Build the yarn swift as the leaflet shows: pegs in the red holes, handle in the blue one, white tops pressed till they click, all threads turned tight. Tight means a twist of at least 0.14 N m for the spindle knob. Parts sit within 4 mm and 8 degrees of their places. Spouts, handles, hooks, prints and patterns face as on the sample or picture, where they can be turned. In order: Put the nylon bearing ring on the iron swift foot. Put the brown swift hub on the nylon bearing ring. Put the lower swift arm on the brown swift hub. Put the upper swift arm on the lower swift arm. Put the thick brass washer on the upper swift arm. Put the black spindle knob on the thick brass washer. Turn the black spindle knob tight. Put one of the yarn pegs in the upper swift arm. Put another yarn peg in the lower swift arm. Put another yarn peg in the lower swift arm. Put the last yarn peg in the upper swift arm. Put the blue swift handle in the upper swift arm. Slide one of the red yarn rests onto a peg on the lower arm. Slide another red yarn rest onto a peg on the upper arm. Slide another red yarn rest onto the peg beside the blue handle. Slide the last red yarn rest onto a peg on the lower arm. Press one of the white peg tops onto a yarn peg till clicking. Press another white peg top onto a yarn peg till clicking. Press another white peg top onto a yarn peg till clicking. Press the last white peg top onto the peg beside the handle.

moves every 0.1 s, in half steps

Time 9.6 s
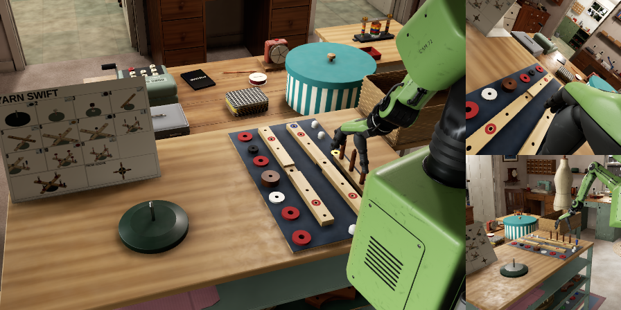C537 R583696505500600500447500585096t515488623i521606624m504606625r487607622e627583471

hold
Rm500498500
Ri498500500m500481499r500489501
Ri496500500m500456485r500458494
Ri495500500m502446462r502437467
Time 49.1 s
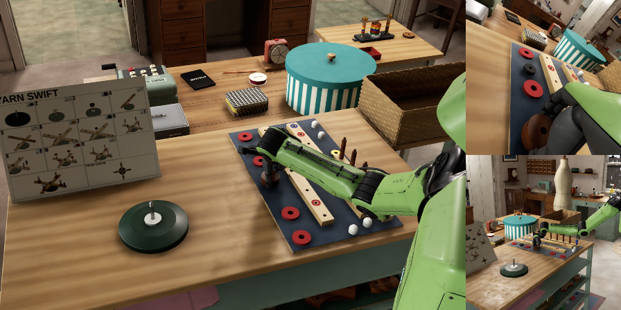C537 R534731527500600500524500597046t515516624i524578625m506577625r490541557e588685456

R455448477494490499500
R425460463490474499500t503522496r500501499
R413464457490466499500
R411466457492464499500
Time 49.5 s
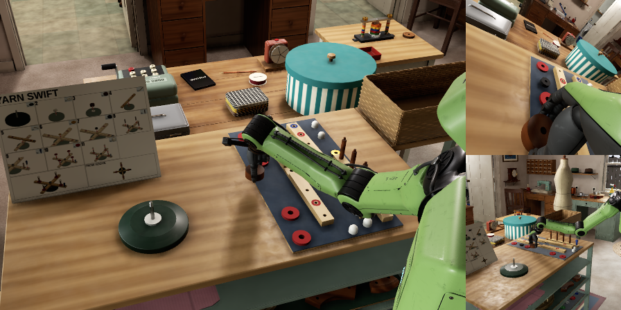C537 R521721520501600495509505599046t515516624i524578625m506577625r490543556e578683455

R413466457494464501500
R415466457494464501500
R418466456496464501500
R418468456498464502500
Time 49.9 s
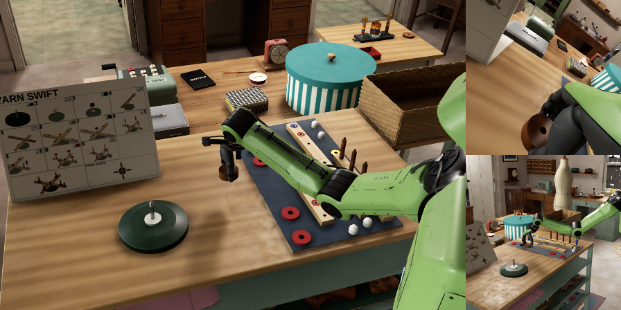C537 R503714510503600491481510598046t516516624i524578625m506576625r490543555e566681451

R417468458499464504500
R417468458501464504500
R420468456503466505500
R422468456503466505500
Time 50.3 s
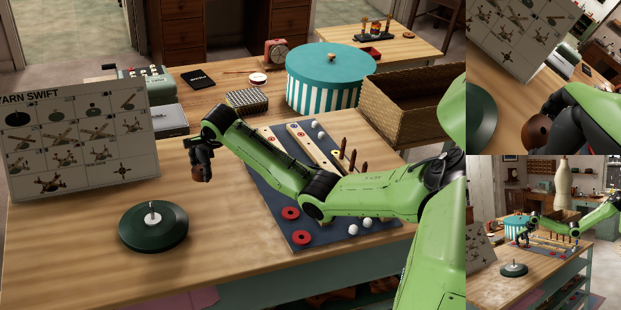C537 R485707501503600493455508589046t516516624i524578625m506576625r490543555e555678447

R424470456505466505500
R426470457507466505500
R433474462507470505500
R446478468507476505500
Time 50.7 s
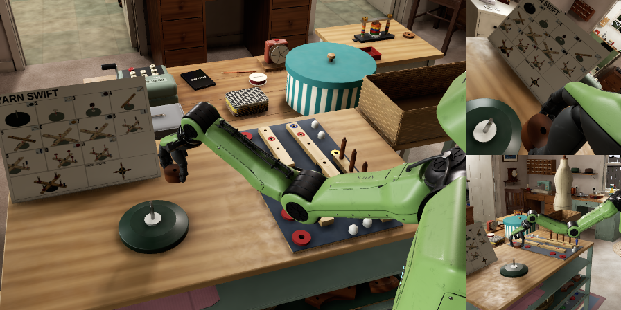C537 R469700492501600498435502576046t516516624i524578625m506576625r490543555e546674442

R470486481506486503500
R491496493
hold
hold
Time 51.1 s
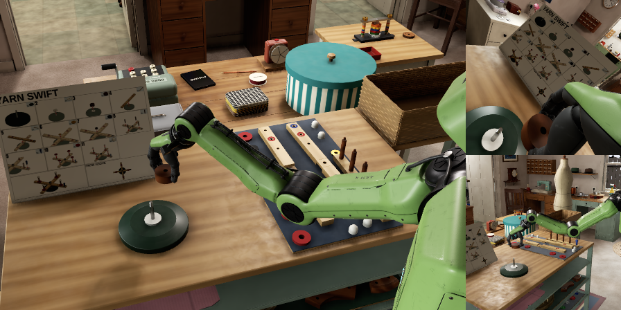C537 R465699490500600500430500571046t516516624i524578625m506576625r490543555e544674440

R498498500 B500500501
R498498500500500500500 B500500510
B500500523
R498500498 B500500530
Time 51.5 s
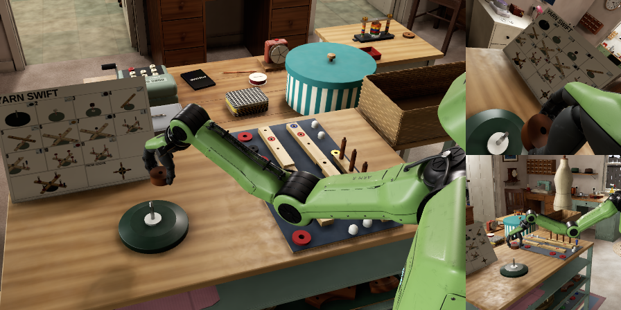C537 R461699486500600500428500569046t516516624i524578625m506576625r490543555e541674438

B500500523
R502500500
hold
hold
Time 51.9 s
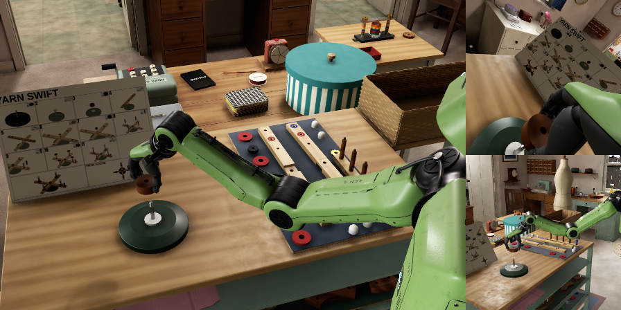C537 R455699480500600500425500566046t516516624i524578625m506576625r490543555e538674436

hold
hold
hold
hold
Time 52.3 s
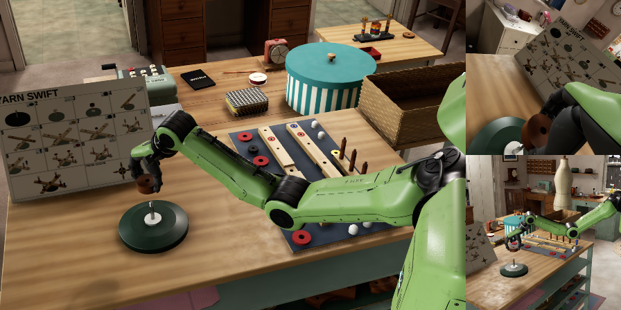C537 R456699480500600500425500566046t516516624i524578625m506576625r490543555e538674436

hold
R500518500
R500536500500498498500
R502542500
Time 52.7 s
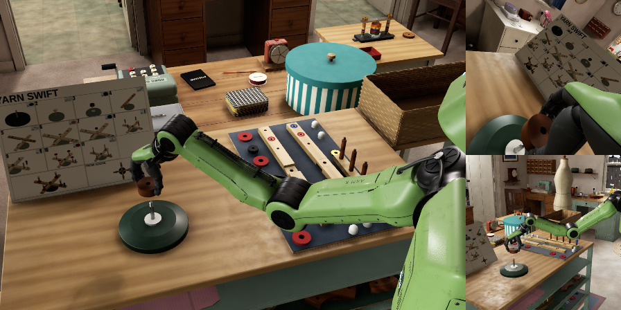C537 R456703480501600500425500566046t516516624i524578625m506576625r490543555e538675436

R502540500502498500500
R502538500
R502534500500498500500
R500528500
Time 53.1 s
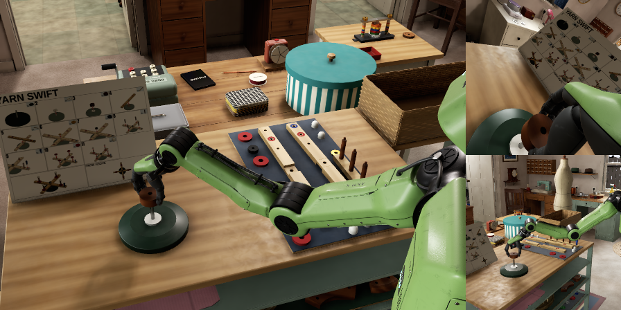C537 R456711481501600501424500565046t516516624i524578625m506576625r490543555e540677435

R500526498
R500530498
R500534498500498500500
R502542498
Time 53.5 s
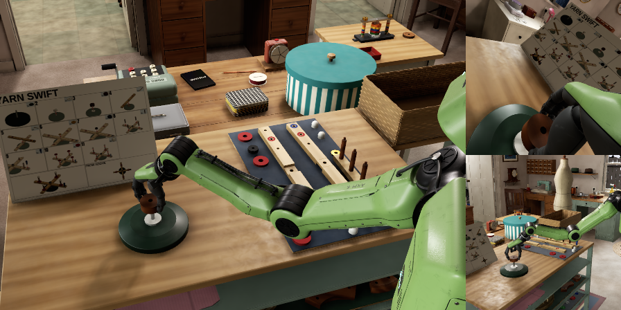C537 R456717481501600501423500564046t515516624i524578625m506577625r490543555e541678434

R501548496
R501542496500498500500
R501530496
R501516496
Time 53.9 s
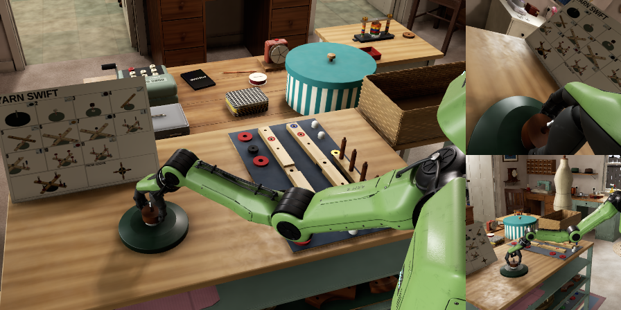C537 R456726481501600501422500563046t515516624i524578625m506577625r490543555e541680434

hold
R501502496
hold
Rt502516498i499491499m500492498
Rt500505500i500497500m500497500
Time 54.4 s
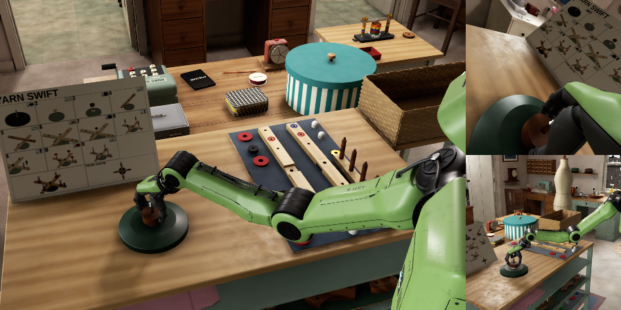C537 R456726481500600501422500563046t515516624i524578625m506577626r490543555e541680434

Rt500499500i500501500m500501500
Rt500498500i500502500m500502500
R500500498t501497500i500503500m500503500
Rt501496500i500504500m500503500
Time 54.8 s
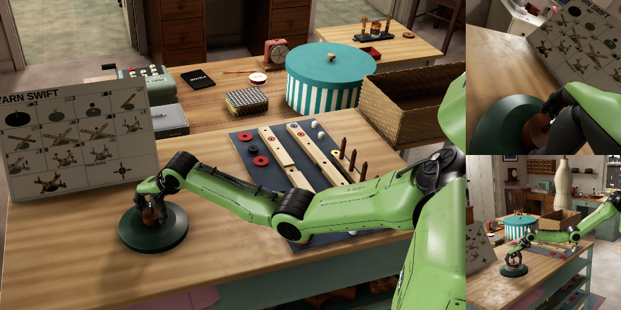C537 R456727481501600501422500563053t515514625i524582626m506581626r490543555e541680433

Rt500494500i500506500m500506500r500498505
Ri500503500r500499505
Rm500502500r500499506
Rr500499505
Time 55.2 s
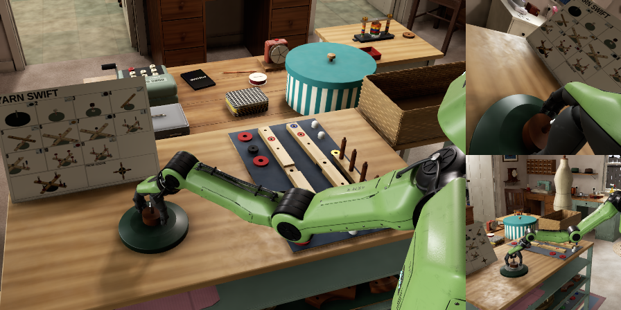C537 R456727481501600501422500563062t515509625i524586626m506586626r490541562e541680433

R500494500r500499505
R500474500
R500452500500502498500
R500440500
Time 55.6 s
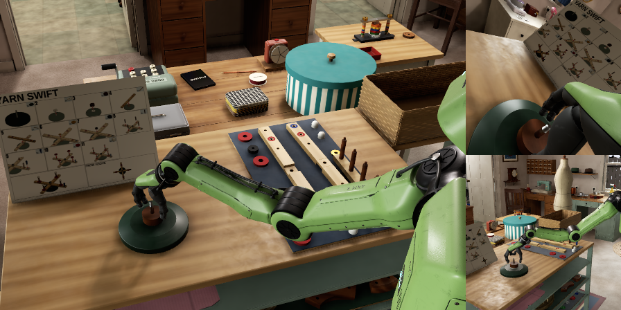C537 R456719481501600501423500564062t515508625i524586626m506585626r490540566e541679434

R502438500500504500500t500504500i500496500m500495500
R509444505496508499500t500510500i500490500
R521454511494514497500t500504500i500495500m500494500
R536478519491522495500t500504500i500495500m500494500
